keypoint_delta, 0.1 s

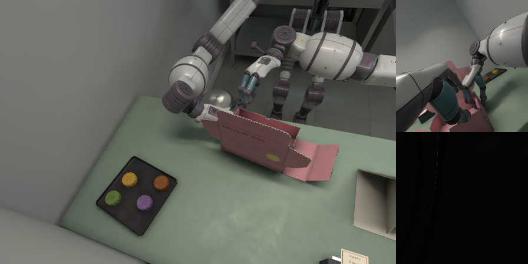R 7 744 492, 14 99 -3, 95 -14 -28, 2, tips 24 53 151, 29 78 155, 5 74 152. L 87 646 563, -36 77 -53, 43 64 64, 60, tips 21 -17 153, 29 -96 154, 7 -99 155. Base. Camera 1654, -11 82 56, 99 14 0

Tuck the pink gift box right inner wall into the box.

R500512499502499500494500503t501520492i500480493m501495498 L524485455536521553510531512t500509500i501488500m499491500 B500500500
